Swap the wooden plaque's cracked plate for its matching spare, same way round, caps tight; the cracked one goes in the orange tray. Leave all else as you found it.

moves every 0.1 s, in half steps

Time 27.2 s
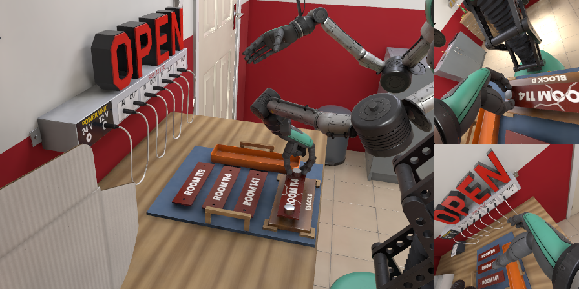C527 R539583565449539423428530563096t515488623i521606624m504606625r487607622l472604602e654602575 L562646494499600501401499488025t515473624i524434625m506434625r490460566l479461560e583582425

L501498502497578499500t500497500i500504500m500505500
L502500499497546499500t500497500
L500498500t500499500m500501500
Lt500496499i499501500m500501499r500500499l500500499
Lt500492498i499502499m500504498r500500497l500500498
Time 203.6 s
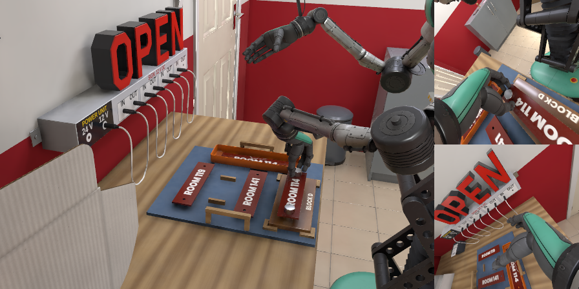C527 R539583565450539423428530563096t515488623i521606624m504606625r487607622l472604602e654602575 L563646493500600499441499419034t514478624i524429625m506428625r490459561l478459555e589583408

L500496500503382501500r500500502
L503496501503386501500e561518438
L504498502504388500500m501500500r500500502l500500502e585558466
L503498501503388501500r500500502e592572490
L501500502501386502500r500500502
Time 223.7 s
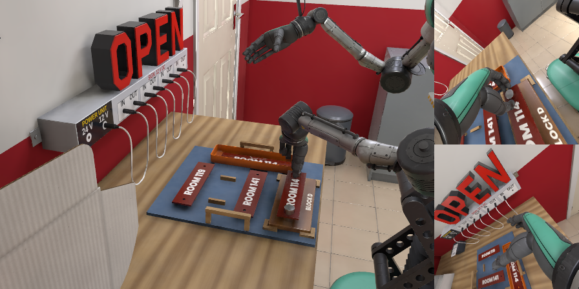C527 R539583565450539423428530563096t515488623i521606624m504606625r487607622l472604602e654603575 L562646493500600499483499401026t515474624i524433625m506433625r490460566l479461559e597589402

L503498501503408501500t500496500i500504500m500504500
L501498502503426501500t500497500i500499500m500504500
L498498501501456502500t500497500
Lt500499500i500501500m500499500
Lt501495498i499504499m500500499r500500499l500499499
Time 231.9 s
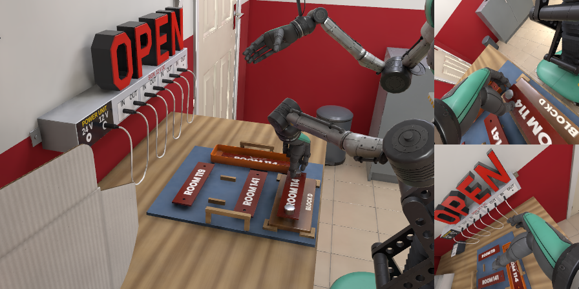C527 R539583565450539423428530563096t515488623i521606624m504606625r487607622l472604602e654603575 L562647493500600499456499410032t515477625i524429625m506430626r490459564l479461559e594587405

L500498500503394501500l500500501
L503498501503408501500t500495500i500505500m500506500
L501498502503426501500i500505500
L501498502503456501500t501496499i499502500m500502499
L501500502501482502500t502490497i499503499m500503498r500499498l501499498
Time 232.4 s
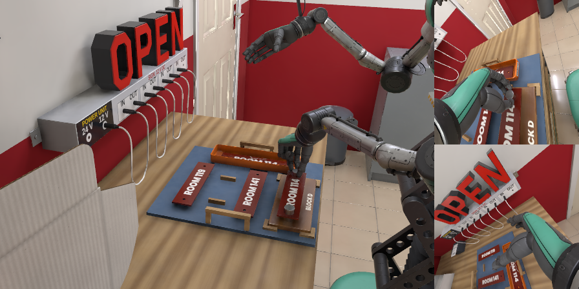C527 R539583565450539423428530563096t515488623i521606624m504606625r487607622l472604602e654602575 L562646493501600500526500403020t514471625i524436626m506437626r490460566l478461560e603588395

Lt502486495i499504498m500505497r500500497
Ll501500497
L501500502500502500500t503485495i499505498m500505498r500500497l501500497
L501500502500512500500t503480493i499508497m500508497r500500497
L501500502500524500500t503479493r500500497l500500498
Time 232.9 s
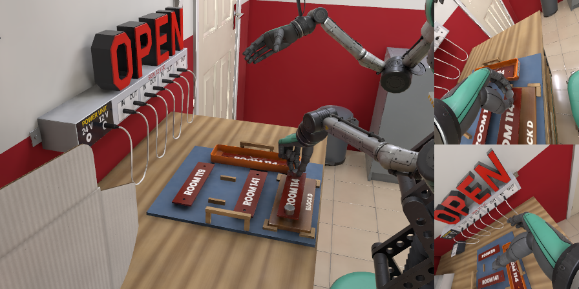C527 R539583565450539423428530563096t515488623i521606624m504606625r487607622l472604602e654602575 L562646493500600500525500403017t514469624i524436624m506438624r491460561l479461556e603588395

L501502502500542500500i499509498m499508497r500500497l500500498
L501502502500556500500t502483495i499507499m499506498l500500498
L501502502499562498500t500490497i499504499m500503499r499499498l500499498
L502504503499562498500t498496499i499502499m501500500r499498499l500499499
L504506502500554500500t497497499i499503499r499499501l500499501
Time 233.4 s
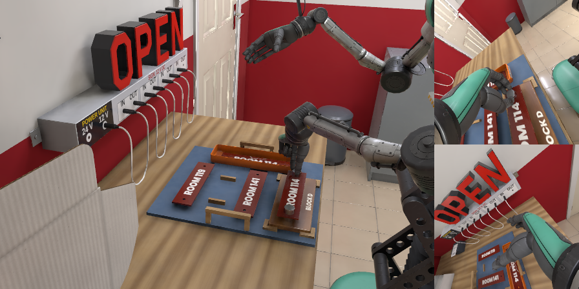C527 R539583565450539423428530563096t515488623i521606624m504606625r487607622l472604602e654602575 L562646494500600500481500402014t518467623i524436625m506440624r490459558l479460553e596586400

L505506501500542500500
L504506500499526498500t495496499r500500503l500501502
L504504500499512498500
Li500502500m500499501l501501502
hold
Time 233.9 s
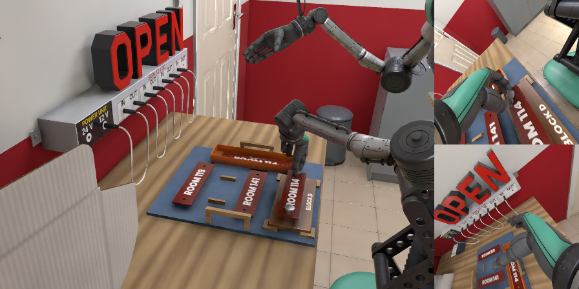C527 R540583565450539423428530563096t515488623i521606624m504606625r487607622l472604602e654602575 L562646494500600500462500407015t514468623i523436625m506439624r490459561l478460555e594586403

L502506499500504500500t500496499
L503506501500526500500t502497499
L504506500499554498500m500501499
L503506501497584499500i500503499
L502506499497606499500l500500499
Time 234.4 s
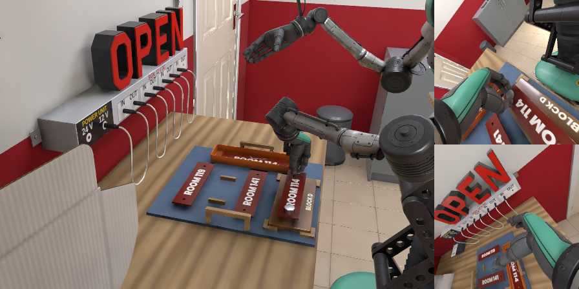C527 R540583565449539423428530563096t515488623i521606624m504606625r487607622l472604602e654602575 L562646494500600500435500424016t514468623i524436625m506439624r490459561l479461556e590586411

L502504499497618499500
L503504498499620498500m500500501
L502502499499604498500t498495499
L502502499499584498500t498496499i499502499
L502502499497550499500t499498500i500501500m500501499
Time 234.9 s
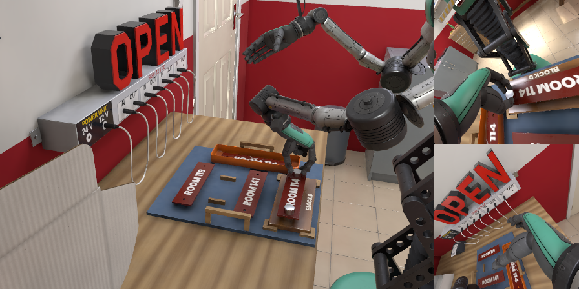C527 R539583565450539423428530563096t515488623i521606624m504606625r487607622l472604602e654602575 L562646494500600500400500505018t516469624i524436625m506437625r490459561l479461555e582581432

L501502497498518501500t500500499i500499500m500501499
L501502497500482500500t500501500i500499500m500499499
L501500497500452500500t500501500i500498500m500498500
L499500498500424500500t500502500i500497500m500498500e513512439
L500500500502404499500t500504500i500495500m500494500l500500501
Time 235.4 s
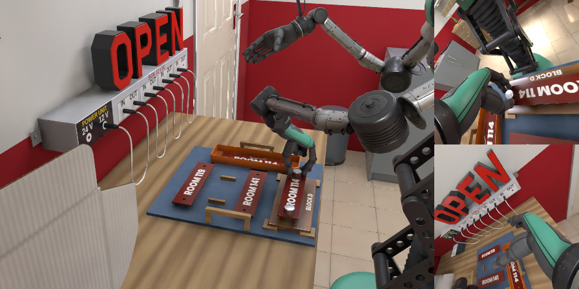C527 R539583565450539423428531563096t515488623i521606624m504606625r487607622l472604602e654602575 L562647494499600499401499484023t516472624i524433625m506435625r490459561l479461555e583583428

L500498500502394499500t500505500m500494500r500500502l500500502
L500496500503390501500i500497500l501501502
L499498498503390501500t499503500r500500502l501501502
L499498498503390501500t499499501i500501501m500501501r500501503l500500503
L500498500503390501500t499496501i500505501m500504501r500501503e546500420
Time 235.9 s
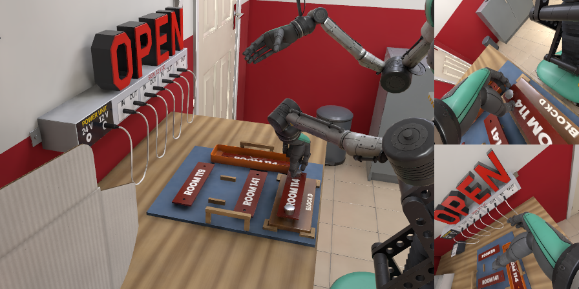C527 R539583565450539423428530563096t515488623i521606624m504606625r487607622l472604602e654602575 L562647493500600499456499410033t515477624i524429625m506430625r490459564l479461558e593587405

L501498502503394501500i500505500
L503500501503408501500t500495500i500507500m500506500
L501498502503426501500t500495500m500505500l501500500
L501498502503456501500t500495499i499504499m500502499r500500499l501500499
Lt501491497i499505498m500503498r500500497l501500498
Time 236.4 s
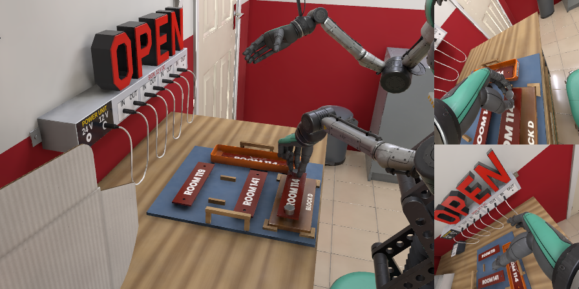C527 R539583565450539423428530563096t515488623i521606624m504606625r487607622l472604602e654603575 L562646494500600500526500403020t514472625i524436626m506437625r490460566l479461560e602588395

Lt502485495i499506497m500505497l501500497
Li499506498r500500497
Lt503484496i499508498m500505499r500500497l501500497
L501498502500510500500t503480494i498511497m500508497r500500497
L500500500498524501500t503479493i498512496r500500497l500500498
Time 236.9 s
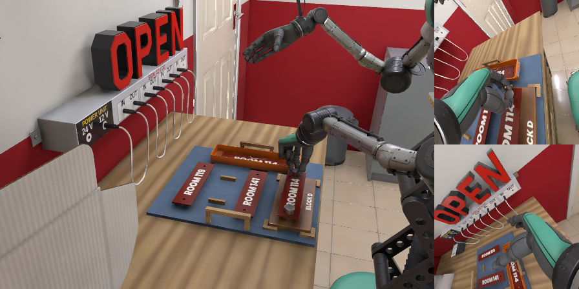C527 R539583565450539423428530563096t515488623i521606624m504606625r487607622l472604602e654603575 L562646494500600500525500403017t515469624i524437625m506438624r490460561l479461555e602588395

L500502500498542501500i498513496m500509497r500500497l500500498
L500502500500554500500t502481493i498512496m500507497l500500498
L502502499499560498500t501482494r500499498l500499498
L502504499499562498500t500488496i499510497m500504498
L504504500499554498500t498494499i499508498m500501500l500499499
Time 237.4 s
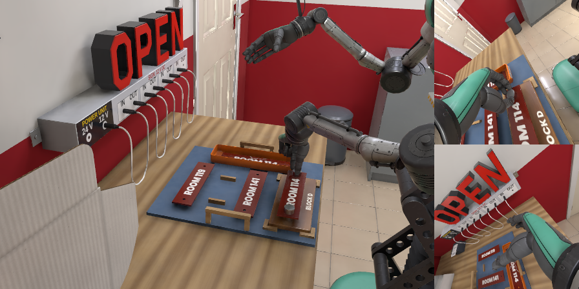C527 R539583565450539423428530563096t515488623i521606624m504606625r487607622l472604602e654603575 L562646494500600500480500402013t518467623i523436625m506441624r490459558l479460552e596585400

L504506500499540498500t496498499i500507498m500499500r499499500l500499501
L505506497500522500500t494497499r499499502l500500502
L503506498500510500500
Lt498495499i499504499r500500502
Lt501496500l501500501
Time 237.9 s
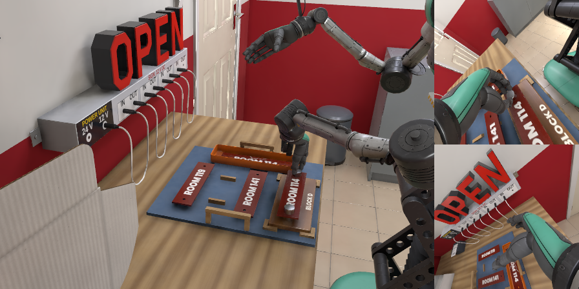C527 R540583565450539423428530563096t515488623i521606624m504606625r487607622l472604602e654603575 L562646494500600500462500408014t513468623i524438625m506440624r490459560l478460554e593585403

L501506497499502498500t502496499r500500501
L501506497497524499500t503496499r500500501
L502506496498552501500i499505499
L502506496497584499500m500501500
L502508496497606499500
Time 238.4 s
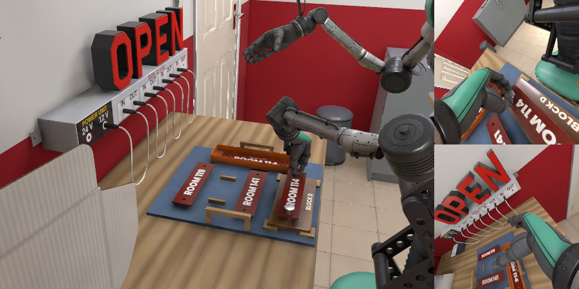C527 R540583565449539423428530563096t515488623i521606624m504606625r487607622l472604602e654603575 L562646494499600500434500425015t515468623i524437626m506439624r490459561l479460555e589585410

L503508498497616499500t501497500
L501506497497618499500t499496500
L501506497497604499500
L499506498497582499500t497496499i500504499
L499506498497548499500t498499499i500501500m500501500
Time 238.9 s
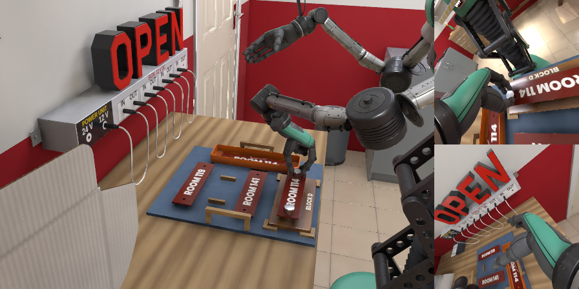C527 R540583565449539423428530563096t515488623i521606624m504606625r487607622l472604602e654603575 L563646494500600501400500506015t518468624i524437625m505439624r490459561l479460555e581581432

L498506497498516501500t499500500i500499500m500499500
L500506496498480501500t499501500i500499500e501500486
L501506497498452501500t499502500i500498500m500498500
L501504497500424500500t499503500i500498500m500497500
L499504498500402500500t500506500i500494500m500494500
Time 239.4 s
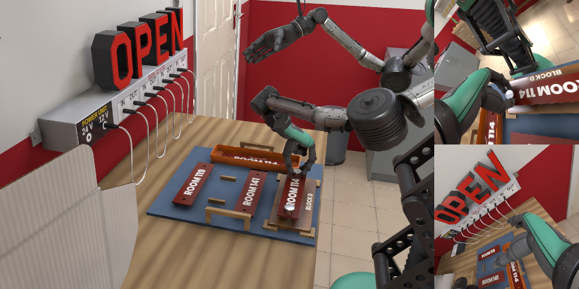C527 R539583565450539423428530563096t515488623i521606624m504606625r487607622l472604602e654602575 L563646494500600500401500484021t518471624i524435626m505436624r490459561l479460555e582582427

L499500498500392500500t499508500i500494500m501492501r500500502l500500502
L499498498502390499500t498505500r500501503l500502503e538514403
L501498497503388501500r500501503
L501500497503388501500t498497500i500504500m500502500r500501503l500501503
L500500500503390501500t499495500i500506500m500505500
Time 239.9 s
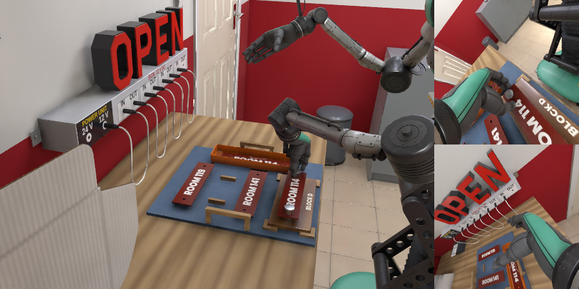C527 R539583565450539423428530562096t515488623i521606624m504606625r487607622l472604602e654602575 L562646494500600499455499411033t515477624i524430626m506429625r490460564l478461558e592585405

L500500500502392499500i500506500m500505500r500500502
L501498502503406501500t500496500i500506499m500505500
L503498501503426501500t500496500i500502499m500505500
L500498500503456501500
Lt500499500i499502500m500501500
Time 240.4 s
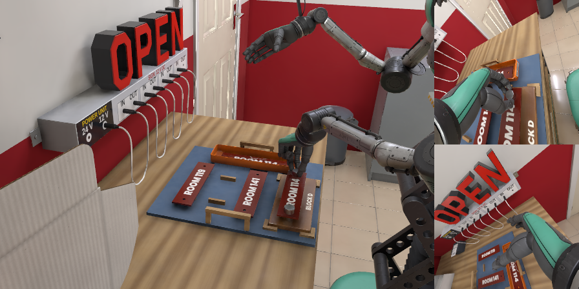C527 R540583565450539423428530563096t515488623i521606624m504606625r487607622l472604602e654602575 L563646494500600500525500403020t515471624i524435625m506436626r490460566l478461560e602587395

L500500500500496500500t501495498i499505499m500502498r500500498l501500499
Lt501489497i499507498m500505497r500500497l501500497
Lt501492498i499506499m500503499r500500497
L500500500m500503499r500500497l501500497
Lr500500497l501499497
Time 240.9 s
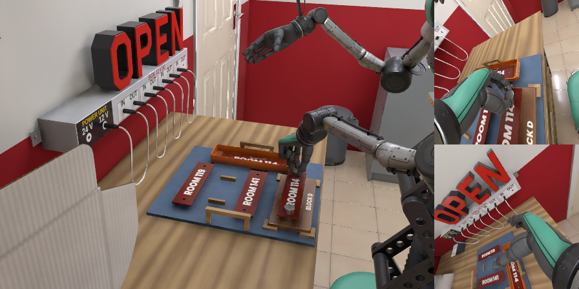C527 R539583565450539423428530563096t515488623i521606624m504606625r487607622l472604602e654602575 L563646494500600500527500404018t515470624i524437626m506438625r490460563l479461557e602587394

L500502500i499506498r500500497
L502504499t501492498r500500497l500500498
Lr500499497l500500498
hold
Lt502490497i499506498m500503499r500499498l500499498
Lt502488497i499507498m500504499
L502502499500506500500t503483495i499510497m499507498r499499499l500499499
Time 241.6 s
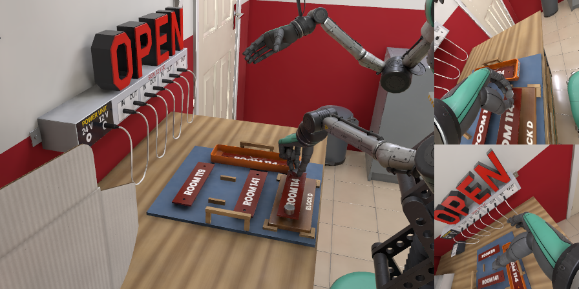C527 R539583565450539423428530563096t515488623i521606624m504606625r487607622l472604602e654602575 L563646494500600500527500404017t515470624i524437625m506438624r490459557l479460552e602587394

L500502500500516500500t503480493i498512496m499508497l500499499
L500502500500532500500t503479493i498513496m500509497r500499499
L500504500498548501500r500499499
L500506500498560501500t501482494m500507497r500499499l500499500
L503506501499564498500t499484495i498512496m500505498
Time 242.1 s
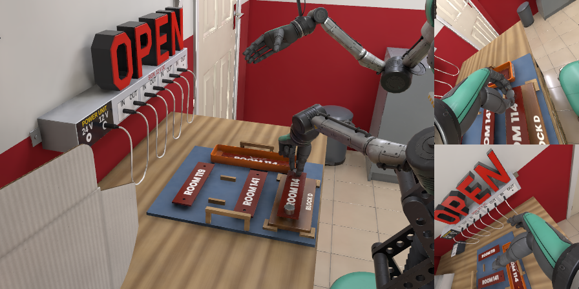C527 R539583565450539423428530563096t515488623i521606624m504606625r487607622l472604602e654602575 L562646494499600500497500400015t519468624i524436625m506440624r490458556l478458551e597585397

L504506500499558498500t496484495
L504506500499548498500t495488496i498511496m500502499
L504506500499532498500t494491497i499510497m500501500
L503506498499516498500t493495499i499508498m501498501r500500501l501501501
Lt493497499i500507498m501497501r500501503l501501502
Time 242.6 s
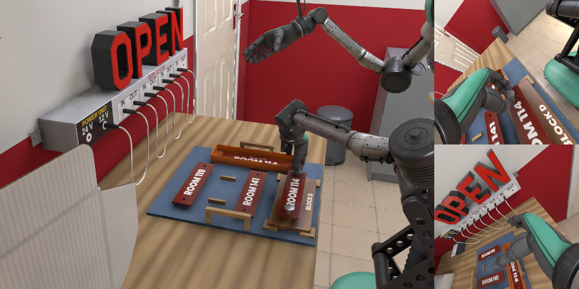C527 R539583565450539423428530563096t515488623i521606624m504606625r487607622l472604602e654602575 L562646494500600500463500407014t519468623i524437625m505441624r490458556l478458551e593585403

L503508498500504500500
Li499506499r500501503l500501503
hold
L502506496499512498500
L502508496499538498500
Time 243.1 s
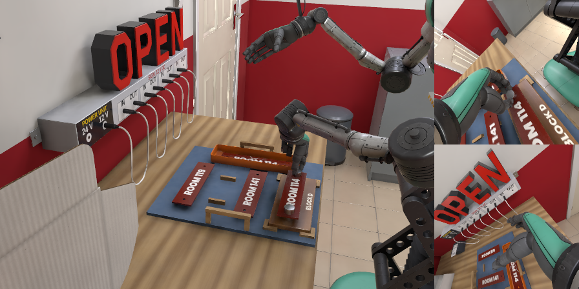C527 R540583565450539423428530563096t515488623i521606624m504606625r487607622l472604602e654602575 L563646494500600500460500408016t514469623i524437626m506439625r490459560l478460555e593585403

L502508499497568499500m500501500l501500500
L502506499498596501500
L500506500499614498500
L500504500499622498500t500493499i499506498m500503499
L502502499497614499500t500491498i499507498r500499499l500500499
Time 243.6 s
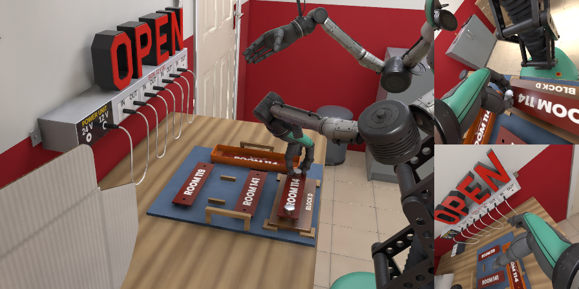C527 R539583565450539423428530563096t515488623i521606624m504606625r487607622l472604602e654602575 L563647494500600500406500466018t514471624i524437626m506438625r490459560l479460555e584583423

L501500497498594501500t500490498m500503499r500499498
L499498498497564499500t499494499i500504499m500502500r500500499
L499498498497532499500t498500500i499500500m500501500r500501501l500500501
L500500500500498500500t498501500i500499500m500499500e496494500
L500500500500466500500t499502500i500498500
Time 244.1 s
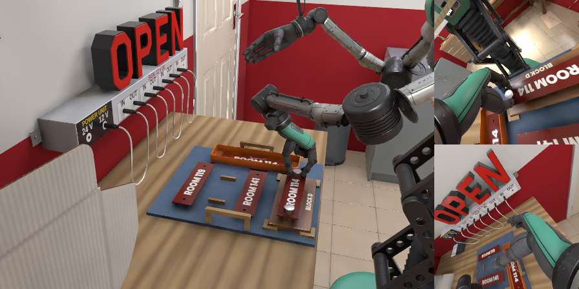C527 R539583565450539423428530563096t515488623i521606624m504606625r487607622l472604602e654602575 L563647494500600500401500512020t514472624i524436626m506437626r490459560l478460555e581580434

L500498500500436500500t499502500i500498500m500497500
L502498499500412500500t500503500i500497500m500497500
L499498498503398501500t500506500i500493500m500493500r500500502l501500501
L499498498503392501500t501504500l500500502
L499498498503390501500r500501503e540510402
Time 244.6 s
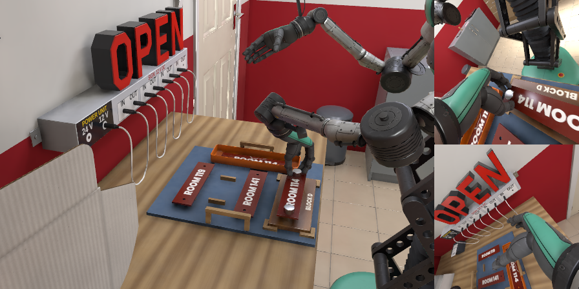C527 R539583565450539423428531563096t515488623i521606624m504606625r487607622l472604602e654602575 L562647494500600499419499441033t514477624i524429626m506430626r490459562l478460556e587584416

L500500500503390501500r500501503l500500502
L500500500503390501500t501494500i500507500m500506500r500500503l501501503
L502500499503390501500
L501498502503398501500i500507500m500506500
L504498502503416501500t500496500i500505499m500504499
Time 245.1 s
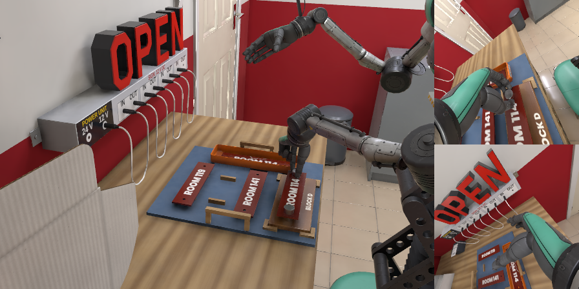C527 R539583565450539423428530563096t515488623i521606624m504606625r487607622l472604602e654602575 L563647493500600499501499400022t515472624i524435626m506435626r490460566l479461559e598585397

L501496502503442501500t500498499m500502499
L500498500503470501500t500492498i499505498m500504498r500500499l500500499
Lt501487496i499507498m500506497r500500497l500500497
Lt502486496m500506498
Li499507498r500500497l501500497
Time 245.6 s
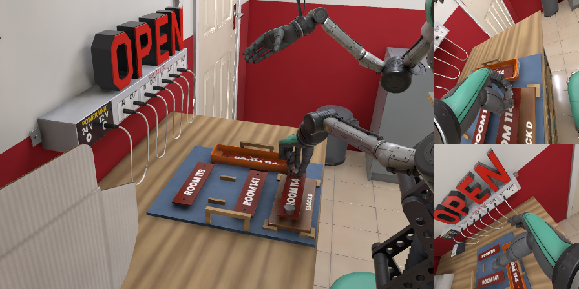C527 R539583565450539423428530563096t515488623i521606624m504606625r487607622l472604602e654602575 L563647494500600500527500404018t514470624i524438625m506437624r490460563l479461557e601586394

Lr500500497l501499498
Li498507498l501499498
L501498502r500500497l500500498
hold
Lr500499497l500500498
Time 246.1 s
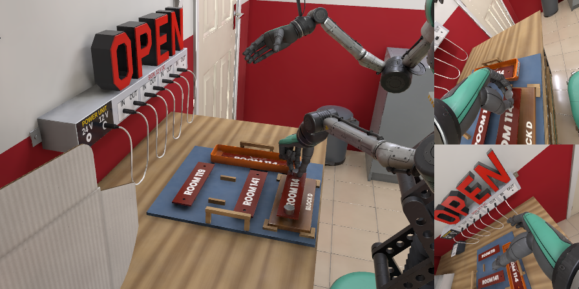C527 R539583565450539423428530563096t515488623i521606624m504606625r487607622l472604602e654602575 L563647494500600500527500404018t515470624i524438625m506437625r491460559l479460554e601586394

hold
hold
L500496500500512500500t503484496i499508498m500507498r499499499l500499499
L500496500498526501500t504479493i498510497m500509496r499499499
L500498500498542501500l500499499
L500498500499554498500i498512496m500509496r500499499l500499499
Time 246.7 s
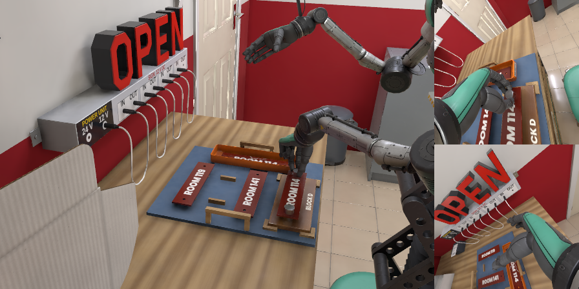C527 R539583565450539423428530563096t515488623i521606624m504606625r487607622l472604602e654602575 L563647494499600500511500401017t517469624i524437626m506438625r490458557l478459552e599585395

L500498500499562498500t500482494m500508497
L500498500500562500500t498483495m500507498r500499499
L503498501500552500500t496483495i498512496m500506498
L502498499500538500500t494484495i498511497m500504499
L503500498500520500500t493486495i499509497
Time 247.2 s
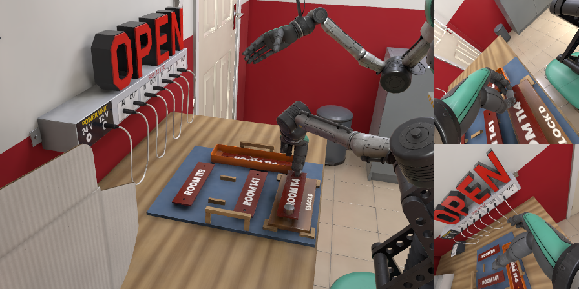C527 R539583565450539423428531563096t515488623i521606624m504606625r487607622l472604602e654602575 L562646494500600500465500406016t520470624i524436626m506440625r490457556l478458551e593584402

L503500498500508500500t494488496m500502499
Lt494490497i499508498m501501499
Li499509497
Lt497493498i499507498
Lt501498500i500502500m500501500
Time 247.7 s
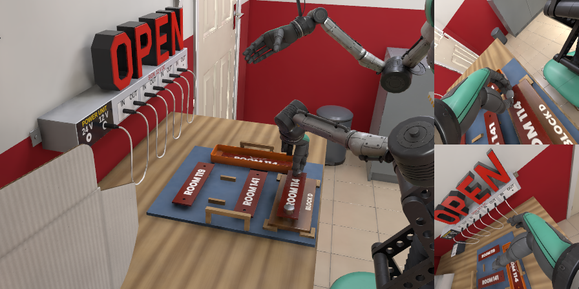C527 R539583565450539423428530563096t515488623i521606624m504606625r487607622l472604602e654602575 L563646494500600500462500408017t515470624i525436626m506439625r490457556l478458551e592584403

Lt503501500i500499500m499500500
Lt503501500i500498500m499499500
Lt502501500i500497500m499498500
Lt501502500i500497500m500497500
Lt500506500i500494500m500492501r500501501l500501501
Lt499510500i499493499m501488500r500501502
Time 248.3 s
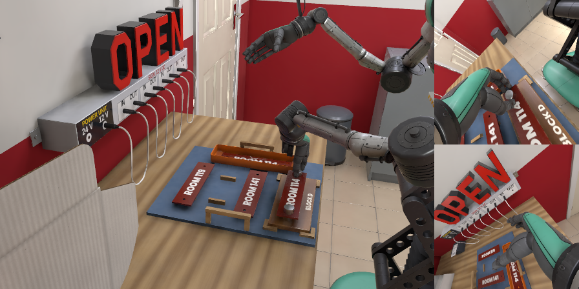C527 R539583565450539423428530563096t515488623i521606624m504606625r487607622l472604602e654602575 L563646494500600500462500408028t517475624i525430626m505433625r490458556l478459551e593584403

Lt498506500m501491500r500502506l501502505
Li499498500m501496500r500501504l501501503
Ll501501506
L500490500m500501500r500502503
L500476500r500502503l500501504
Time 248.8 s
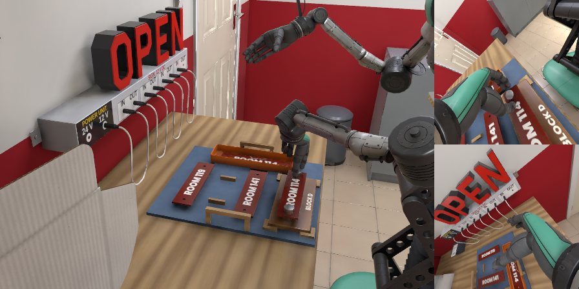C527 R539583565450539423428530563096t515488623i521606624m504606625r487607622l472604602e654602575 L563645494500600500462500408038t516479624i523427626m506427625r490460563l479461558e593584402

L499456498505498504500r500501503
L499438491511492510500t500501500i500499500m500499500
L498434478517484518500t499507500i500493500m500493500r500499501
L496440465524478525500t499513500i500487500m500487500r500499501
L494452455526476529500t500516500i500484500m500484500r500499501
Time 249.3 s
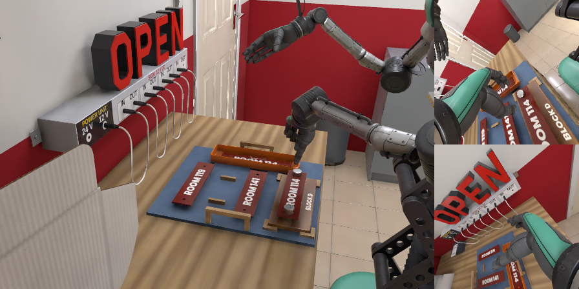C527 R539583565450539423428531562096t515488623i521606624m504606625r487607622l472604602e654602575 L562631489485598512473508404056t515488624i523417626m506417625r490460565l478461560e597578390

L493464448525476531500m500489500
L492474447525476534500r500500501
L492478447523476535500
L491478449519478533500
L493482453516480530500
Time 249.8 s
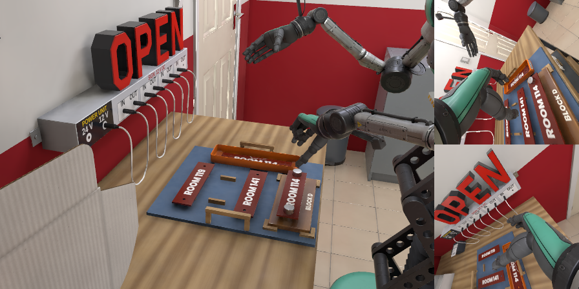C527 R539583565450539423428530562096t515488623i521606624m504606625r487607622l472604602e654602575 L558624477454585524489521403073t515497624i523409626m506409625r490460566l478461560e611564372

L494484457513482527500
L495486464510486522500
L496488470507490517500e530484484
L495488473506492515500e534494487
L495490475505492513500e538506489
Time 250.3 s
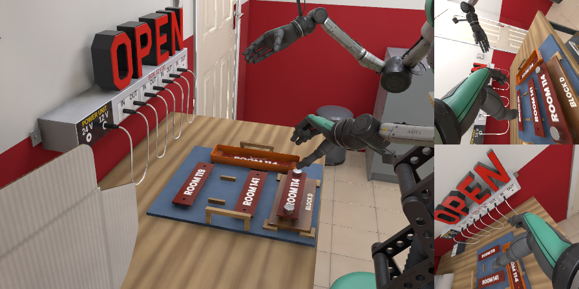C527 R539583565450539423428530563096t515488623i521606624m504606625r487607622l472604602e654602575 L556620469438574525495528404073t515497624i523409626m506409625r490460566l478461560e620557366

L495492473504492511500e541508490
L496494477502494508500e532504491
L497496488
hold
hold
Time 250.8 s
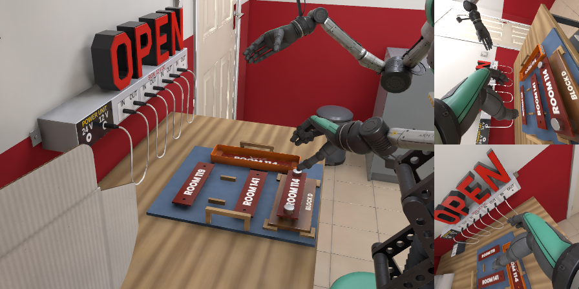C527 R539583565450539423428530563096t515488623i521606624m504606625r487607622l472604602e654602575 L555618465434571524497529404073t515497624i523409626m506409625r490460566l478461560e626558364

hold
hold
hold
hold
hold
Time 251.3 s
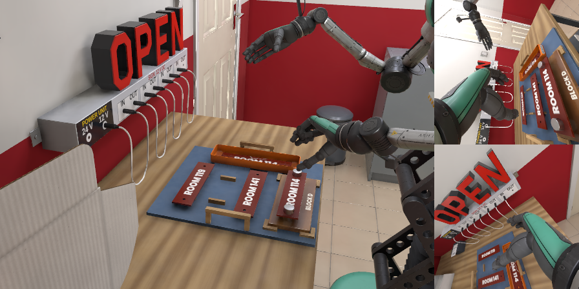C527 R539583565450539423428530563096t515488623i521606624m504606625r487607622l472604602e654602575 L555618465433571524497529404073t515497624i523409626m506409625r490460566l478461560e626558364

hold
hold
